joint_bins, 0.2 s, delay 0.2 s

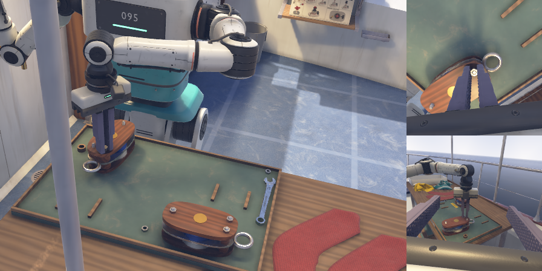R joints -4 41 80 138 -45 89 -5, 252 -279 332, 60 80 -7, 79 -60 -7, 128. L joints 100 22 -91 93 -81 92 129, 457 60 87, 0 0 -100, 85 -53 0, 12. Torso joints 296. Base. Camera 1278 471 770, -80 -17 -58, -26 96 8

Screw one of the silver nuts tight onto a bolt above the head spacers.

128 128 128 128 128 128 128 255 125 128 132 128 125 131 45 14 128 128 128 128
